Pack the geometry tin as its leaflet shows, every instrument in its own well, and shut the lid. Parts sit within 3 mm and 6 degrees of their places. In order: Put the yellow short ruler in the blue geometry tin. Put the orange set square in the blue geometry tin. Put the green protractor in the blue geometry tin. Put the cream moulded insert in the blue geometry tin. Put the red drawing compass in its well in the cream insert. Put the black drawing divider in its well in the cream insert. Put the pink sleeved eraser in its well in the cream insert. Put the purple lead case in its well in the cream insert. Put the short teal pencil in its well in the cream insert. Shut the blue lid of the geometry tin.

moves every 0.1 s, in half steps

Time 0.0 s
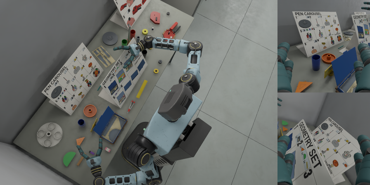C570 R500815422417508445447459574112t519434631i519566631m481566631r481434631e615788427 L461835286468507595595496532112t519566631i519434631m481434631r481566631e554829244

R501498498 L501500498
R501494498 L501494498
R501482498e500484500 L501482498e500484500
R503464497e500466500 L503466497e500466500
R503446497e502448501 L503448497e500450500
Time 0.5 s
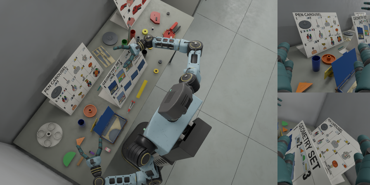C570 R500813422417508445447459574112t519434631i519566631m481566631r481434631e615786427 L461833286468507595595496532112t519566631i519434631m481434631r481566631e554827244

R503436497e502442501 L503438497e501444498
R501434498e502442501 L501436498e501444498
R501438498e500444500 L501438498e501444498
R501442498e500444500 L501442498e500446500
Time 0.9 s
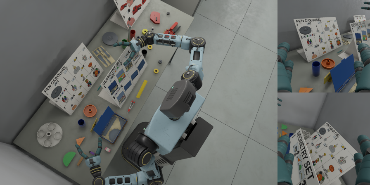C570 R500802422417508445447459574112t519434631i519566631m481566631r481434631e615776427 L461822286468507595595496532112t519566631i519434631m481434631r481566631e554818243

R501446498e500446500 L501446498e500446500
R501446498e500446500 L501448498e499446502
R501450496e498448499 L502452499e499446502
R503460497e498454499 L502462499e499450504
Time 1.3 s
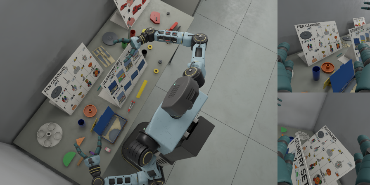C570 R500793422417508445447459574112t519434631i519566631m481566631r481434631e615767427 L461813286468507595595496532112t519566631i519434631m481434631r481566631e554809243

hold
L501490496
hold
hold
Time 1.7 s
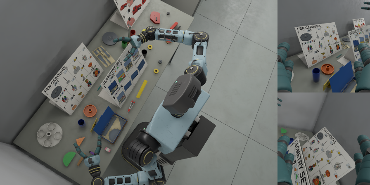C570 R500790422417508445447459574112t519434631i519566631m481566631r481434631e615764427 L461811286468507595595496532112t519566631i519434631m481434631r481566631e554805244

hold
B500499498
B503493488
B506482471
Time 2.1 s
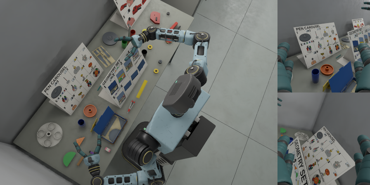C570 R503790424415508447449459575112t519434631i519566631m481566631r481434631e617764428 L461811289470507595595496530112t519566631i519434631m481434631r481566631e554805245

B510471454
B511464442
B512461438
B512463441
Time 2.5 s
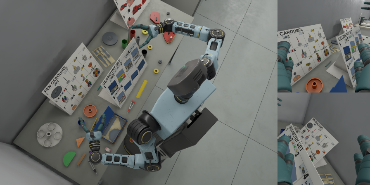C570 R529791451408508462462459583112t519434631i519566631m481566631r481434631e640764434 L466811325486507599599496514112t519566631i519434631m481434631r481566631e550805262

R500496492 B510471453
B506482470
hold
hold
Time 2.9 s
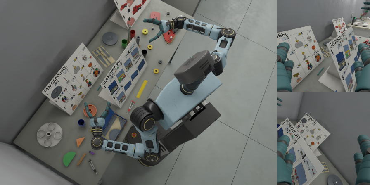C570 R543790460405508468468459585112t519434631i519566631m481566631r481434631e655764436 L470810338493507600600497507112t519566631i519434631m481434631r481566631e548805273

hold
hold
hold
hold
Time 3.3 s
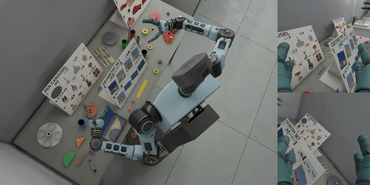C570 R541790459406508468468459585112t519434631i519566631m481566631r481434631e654764435 L469811338493507600600496507112t519566631i519434631m481434631r481566631e549805273

hold
L501500496
hold
hold
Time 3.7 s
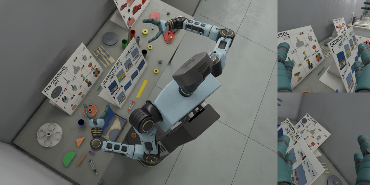C570 R542790459406508468468459585112t519434631i519566631m481566631r481434631e654764435 L469811338493507600600496507112t519566631i519434631m481434631r481566631e549805273

hold
hold
L519484515494520500500t500497500i500504500m500504500r500496500
L539470533485544502500t500488500i500512500m500512500r500488500
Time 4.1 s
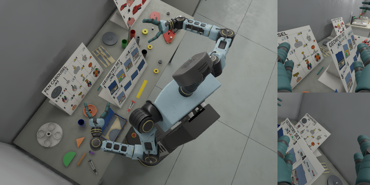C570 R542790460406508468468459585112t519434631i519566631m481566631r481434631e654764436 L471810339498509600600496502111t519564631i519436631m481436631r481564631e548805273

L560456554476568504500t500488500i500512500m500512500r500488500
L575452566471584507500t500489500i500511500m500511500r500489500
L590454574470592511500t500489500i500511500m500511500r500489500
L599460579469594514500t500489500i500511500m500511500r500489500
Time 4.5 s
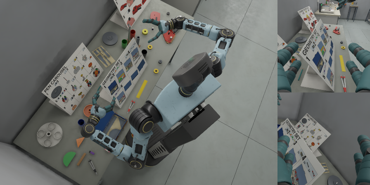C570 R541790459406508468468459585112t519434631i519566631m481566631r481434631e654764435 L484802351542524588591497458080t519548631i519451631m481451631r481549631e530804266

L608472581472592519500t500489500i500511500m500511500r500489500
L613488579476584520500t500489500i500511500m500511500r500489500
L615510573482572520500t500491500i500511500m500511500r500489500
L615532565487558517500t500494499i500510499m500510499r500490499
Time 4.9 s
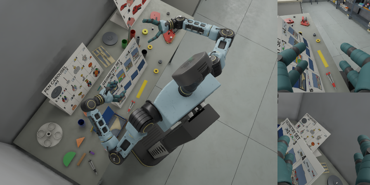C570 R541790460405508468468459585112t519434631i519566631m481566631r481434631e654764435 L503802364572541556562497422055t519535631i519464631m481464631r481536631e505802271

L611556555492544514500t500497500i500503500m500503500r500497500
L605576549494536513500t500492499i500510499m500510499r500490499e489520555
L595590547493544517500t500499500i500501500m500501500r500499500e488524575
L586598550491558525500t500502500i500499500m500499500r500501500e475522607
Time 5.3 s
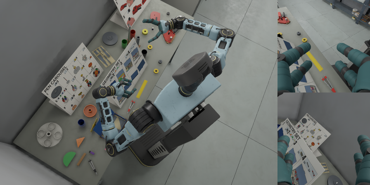C570 R542790459405508468468459585112t519434631i519566631m481566631r481434631e654764435 L520815372580549535541497409044t519530631i519470631m481470631r481530631e500805280

L573596553493574533500
L560590552496586538500e448494654
L551582549499590541500e442474658
L544576543504592545500e447456657
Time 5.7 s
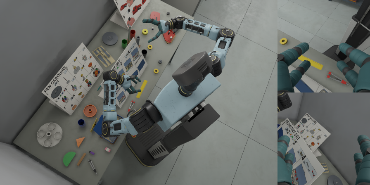C570 R541791460405508468468459585112t519434631i519566631m481566631r481434631e654764435 L530830380576565495494498400050t519533631i519467631m481467631r481533631e493805304

L539572540511592544500e467452651
L534568536516592542500e484446643
L530564533520592539500e506452628
L528562533525592536500
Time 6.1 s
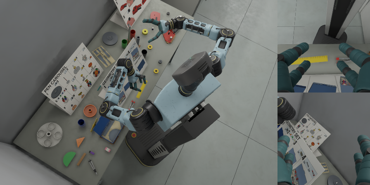C570 R542790460405508468468459585112t519434631i519566631m481566631r481434631e654763435 L536842386548581467444499417050t519533631i519467631m481467631r481533631e489797328

L526560532531592531500
L527558530534592528500
L525556530537592523500
L524556527538590519500
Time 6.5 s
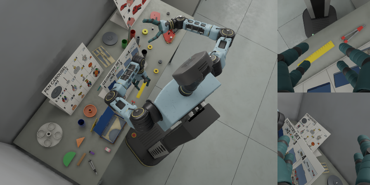C570 R542790460406508468468459585112t519434631i519566631m481566631r481434631e654763435 L539851391519591465413500451050t519533631i519467631m481467631r481533631e495794341

L522556527541590511500
L520554524542590507500
L518554524543590501500
L517550521540588497500
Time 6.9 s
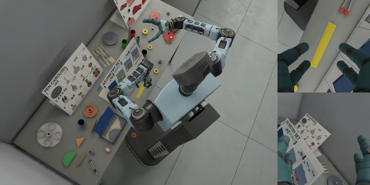C570 R542790460406508468468459585112t519434631i519566631m481566631r481434631e654763435 L542862397498599484400500507050t519533631i519467631m481467631r481533631e498793345

L514544518535576493500
L511534513527560491500
L506520508517536492500
L503508503509518496500
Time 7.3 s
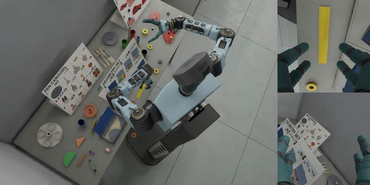C570 R542790460406508468468459585112t519434631i519566631m481566631r481434631e654763435 L543868400499600498408500538050t519533631i519467631m481467631r481533631e497793343

hold
hold
hold
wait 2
L500500494
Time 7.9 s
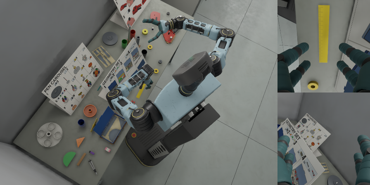C570 R542790460406508468468459585112t519434631i519566631m481566631r481434631e654763435 L544868400500600500409500541050t519533631i519467631m481467631r481533631e497793343

L500498494
hold
hold
hold
L498522493t500494500i500506500m500506500r500494500
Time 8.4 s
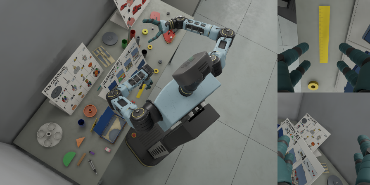C570 R542790460406508468468459585112t519434631i519566631m481566631r481434631e654763435 L544868400500600500409500541050t519533631i519467631m481467631r481533631e496793343

L496544491t500488500i500512500m500512500r500488500
L497564489t500497500i500502500m500502500r500498500
L496570491501502498500t500493498i500512497m500512497r500488497
L498560493t500496500i500505500m500505500r500495500
